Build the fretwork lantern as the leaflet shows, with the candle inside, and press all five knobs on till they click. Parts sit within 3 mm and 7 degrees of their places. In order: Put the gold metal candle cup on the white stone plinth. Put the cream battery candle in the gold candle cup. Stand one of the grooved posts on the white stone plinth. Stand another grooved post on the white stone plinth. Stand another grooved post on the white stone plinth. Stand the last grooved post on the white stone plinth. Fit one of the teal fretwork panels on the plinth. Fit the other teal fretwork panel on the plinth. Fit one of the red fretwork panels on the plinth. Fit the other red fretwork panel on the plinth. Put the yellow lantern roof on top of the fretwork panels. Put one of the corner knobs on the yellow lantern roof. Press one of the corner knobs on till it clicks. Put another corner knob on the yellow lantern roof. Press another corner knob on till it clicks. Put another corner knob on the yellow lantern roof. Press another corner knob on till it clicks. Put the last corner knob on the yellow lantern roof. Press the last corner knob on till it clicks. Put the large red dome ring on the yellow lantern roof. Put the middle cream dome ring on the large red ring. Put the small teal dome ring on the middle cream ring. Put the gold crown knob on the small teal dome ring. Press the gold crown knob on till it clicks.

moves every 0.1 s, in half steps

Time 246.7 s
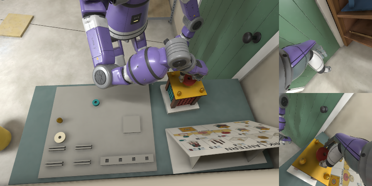C562 R555641341502600499597498525051t515513625i524578626m506579625r490543556e471635338 L579776431492600502403492524040t515481624i521426625m504426625r488425622e580658453

R500510500
R500512500
R500512500
R500512498
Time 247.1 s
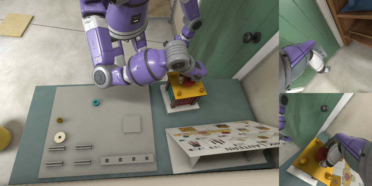C562 R555644341502600499597498525051t515513625i524578626m506579625r490543556e470636339 L579777431492600502403492524040t515481624i521426625m504426625r488425622e580658453

R500512500
R500512500
R500510500
R500510500
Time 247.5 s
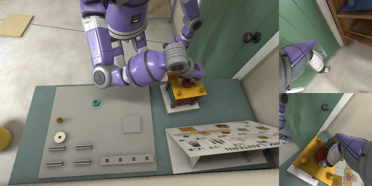C562 R555646341502600499597498525051t515513625i524578626m506579625r490543556e469637339 L579776431492600502403492524040t515481624i521426625m504426625r488425622e580658453

R502510500
R502510500
R500508500
hold
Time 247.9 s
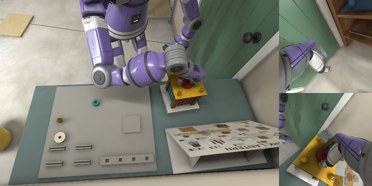C562 R555648341502600499597498525051t515513625i524578626m506579625r490543556e469638340 L579776431492600502403492524040t515481624i521426625m504426625r488425622e580658453

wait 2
Rt500506500i499497500m500497500
Rt499500500i500499500m500499500
Rt500499500i500501500m500501500
Rt500498500i500502500m500502500
Rt500498500i500503500m500502500
Rt500497500i500503500m500503500
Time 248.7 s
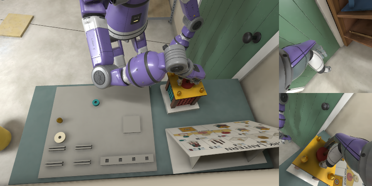C562 R555648341502600499597499525055t515511625i524581626m506581626r490543556e469638340 L578777431492600502403492524040t515481624i521426625m504426625r488425622e580658453

Rt500491500i500509500m500508500r500498504
Rt501489500i500509500m500508500r500497506
Rt501489499r500497507
Rt501493499r500499506
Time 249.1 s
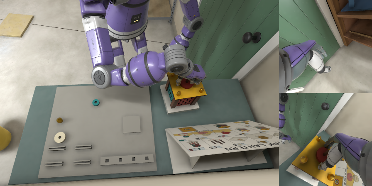C562 R555648341502600499597499525074t515501625i524590626m506590626r490540562e469638340 L579777431492600502403492524040t515481624i521426625m504426625r488425622e580658453

R500486500500500500500t500498500
R500460500t500503501
R491436498500502500500t500505501r500500501
R474426491500504500500t500504500
